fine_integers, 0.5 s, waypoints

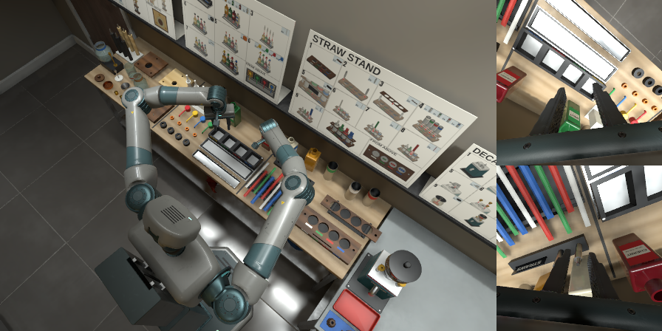R 686 144 106, 18 -8 -98, 40 92 0, 32. L 555 388 219, 6 8 -99, -78 62 0, 50. Base. Camera 72 -335 1488, 30 34 -89, 73 -69 -2
68634,14406,10581,5990,28851,-608,3243,55497,38772,21896,-13244,27453,697,5021,0,0,0

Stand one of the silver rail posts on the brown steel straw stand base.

69591,13994,6017,6064,29222,-483,3239,55583,38794,21839,-13248,27458,694,5021,-81,69,1
